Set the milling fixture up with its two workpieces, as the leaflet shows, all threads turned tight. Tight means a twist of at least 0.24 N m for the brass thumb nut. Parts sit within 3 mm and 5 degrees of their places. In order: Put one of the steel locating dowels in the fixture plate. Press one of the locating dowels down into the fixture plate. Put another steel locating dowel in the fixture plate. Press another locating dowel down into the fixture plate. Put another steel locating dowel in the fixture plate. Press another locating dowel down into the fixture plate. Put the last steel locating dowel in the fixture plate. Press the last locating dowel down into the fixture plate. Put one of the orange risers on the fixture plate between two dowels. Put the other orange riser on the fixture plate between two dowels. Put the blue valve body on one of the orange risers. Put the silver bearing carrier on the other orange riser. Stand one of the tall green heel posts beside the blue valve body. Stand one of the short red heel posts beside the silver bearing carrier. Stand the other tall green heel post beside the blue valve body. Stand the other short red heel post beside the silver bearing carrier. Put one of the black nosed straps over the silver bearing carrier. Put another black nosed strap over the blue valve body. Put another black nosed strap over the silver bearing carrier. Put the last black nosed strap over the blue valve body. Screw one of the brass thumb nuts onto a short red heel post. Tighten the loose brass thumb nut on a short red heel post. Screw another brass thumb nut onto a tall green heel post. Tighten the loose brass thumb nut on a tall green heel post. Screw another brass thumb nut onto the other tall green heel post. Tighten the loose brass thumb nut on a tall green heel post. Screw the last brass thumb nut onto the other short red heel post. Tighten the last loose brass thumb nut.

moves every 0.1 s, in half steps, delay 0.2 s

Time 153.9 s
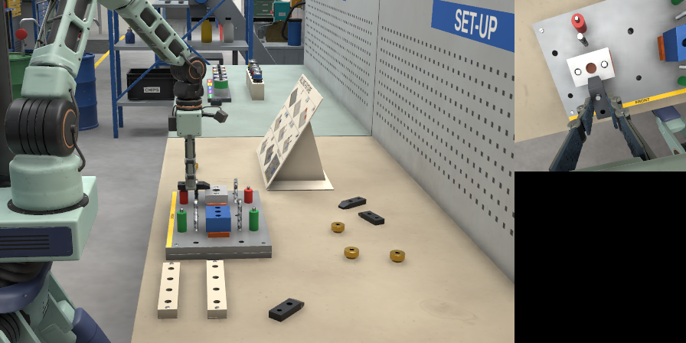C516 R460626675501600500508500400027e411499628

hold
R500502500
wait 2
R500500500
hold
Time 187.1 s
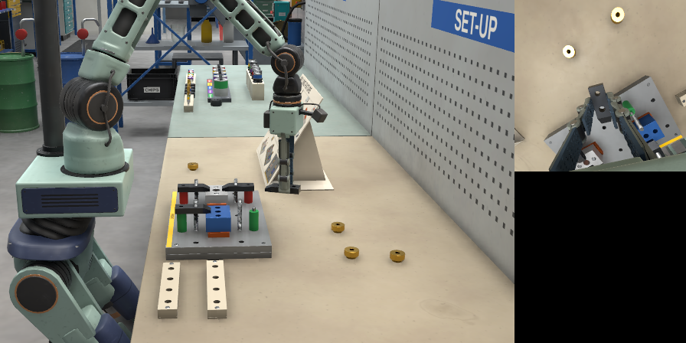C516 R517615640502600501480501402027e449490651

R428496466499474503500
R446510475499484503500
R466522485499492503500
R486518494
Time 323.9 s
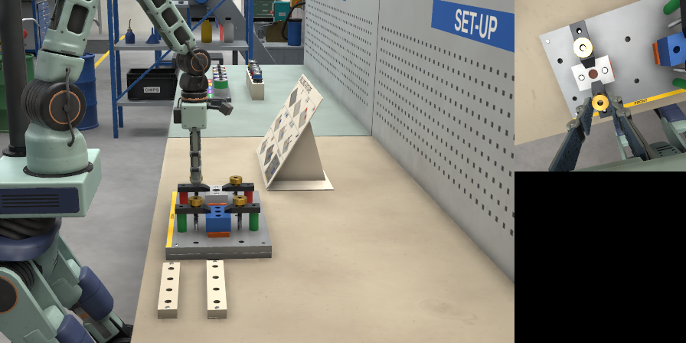C516 R464621675501600500494500400030e415484646

R500500500503608501500
R500500500502608499500
R500500500502606499500
R500500500502606499500
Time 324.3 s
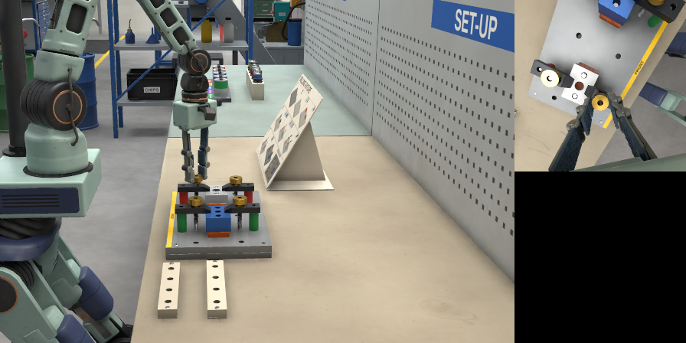C516 R464621675500600501423501436030e414484648

R500500500502606499500
R500500500500608500500e486504522
R501500502500606500500
R500500500500608500500
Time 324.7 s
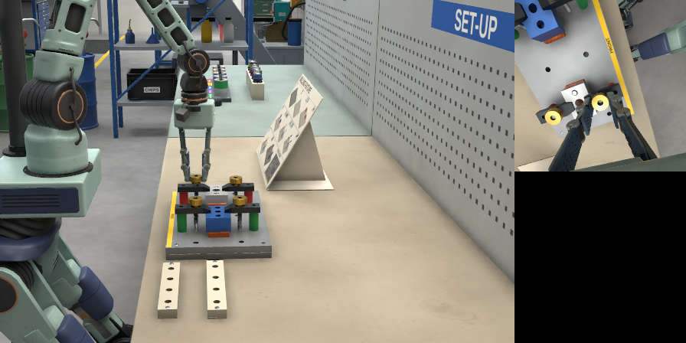C516 R464621675501600501401501511030e412484651

R500500500503608501500
R500500500503600501500
R500500500501562502500e491506522
hold
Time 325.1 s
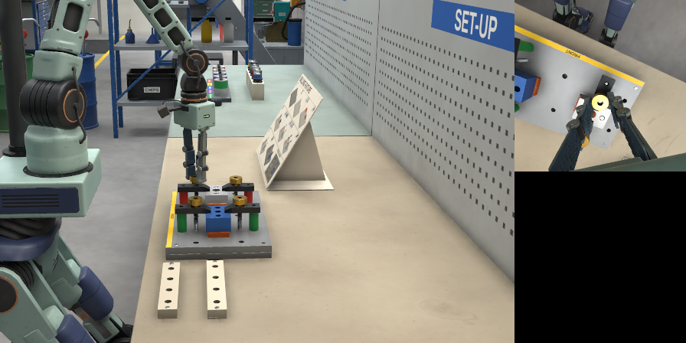C516 R464621675501600501439500579030e409485655

hold
hold
R500500500500490500511
R500500500500474500500
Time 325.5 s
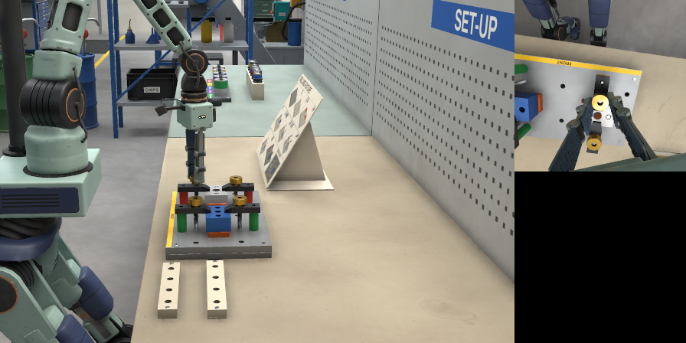C516 R464621675501600501454500589030e407485658

R500500500500450500500
R500500500500426500500
R500500500500406500500
R501500502500394500500
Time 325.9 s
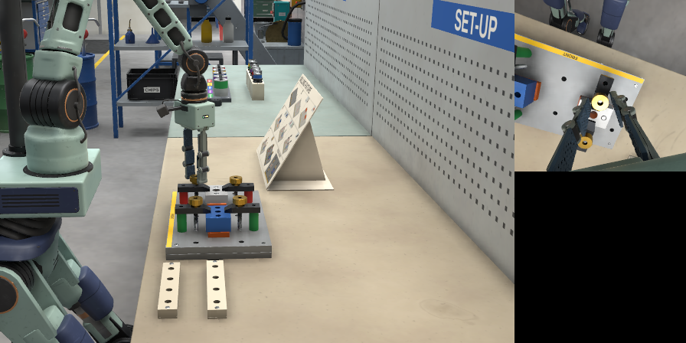C516 R464621675501600501432500573041e408485657

R501500502500390500500
R500500500500390500500
R499500498499390498500
R500500500499390498500
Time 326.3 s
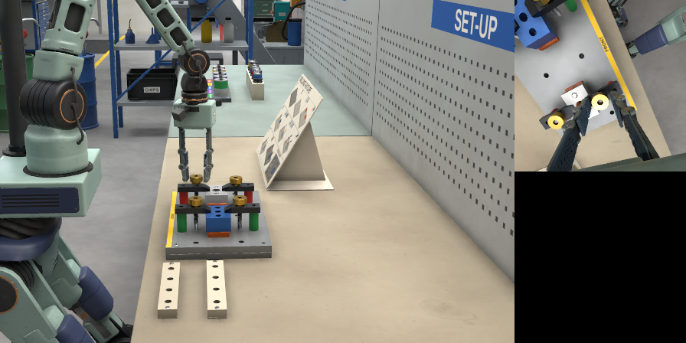C516 R464622675501600501400501503041e411484653

R498500501500388500500
R500500500498388501500
R500500500497390499500
R500500500500388500500
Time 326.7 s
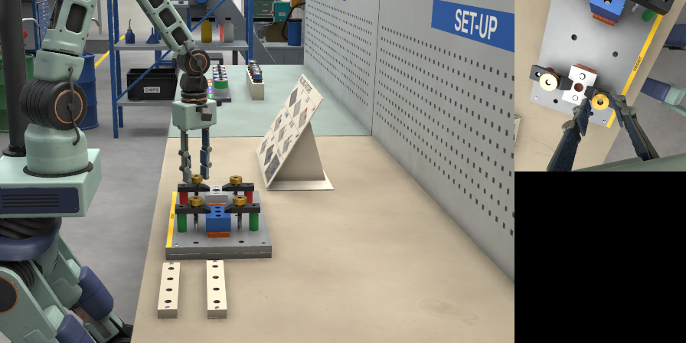C516 R464622675501600501431501428041e413484649

R500500500500390500500
R500500500500392500500
R500500500500392500500
R500500500500390500500
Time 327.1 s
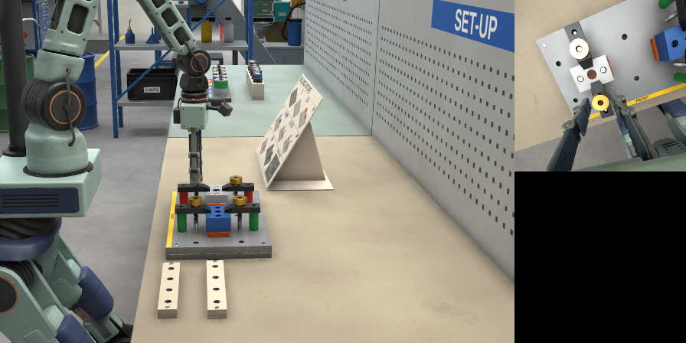C516 R464622675501600501508501400041e415484646

R500500500499388498500
R500500500499390498500
R500500500499388498500
R500500500498390501500
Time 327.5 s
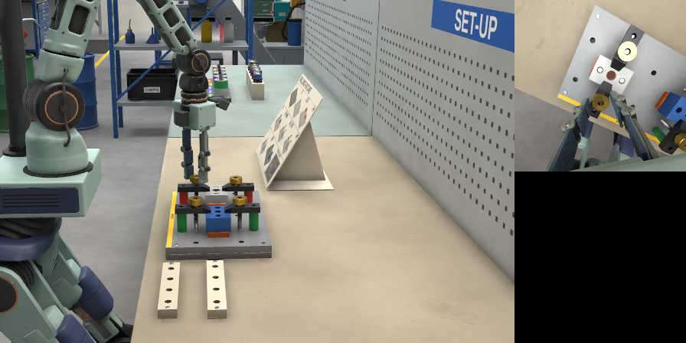C516 R464622675501600501579500439041e417484643

R500500500498392501500
R502500499500392500500
R500500500500392500500
R500500500499390498500e504500494
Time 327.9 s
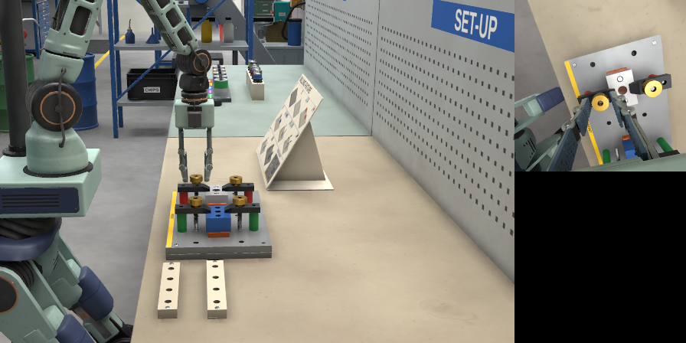C516 R464622675501600501598499518041e419484641

R500500500499388498500
R498500501500390500500
R500500500500392500500
R500500500499390498500
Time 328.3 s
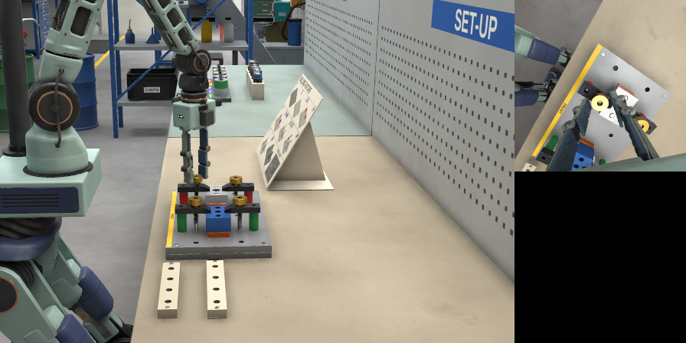C516 R464621675501600501553499585041e420484639

R499500498497390499500
R500500500498398501500
R501500502500436500500
R500500500
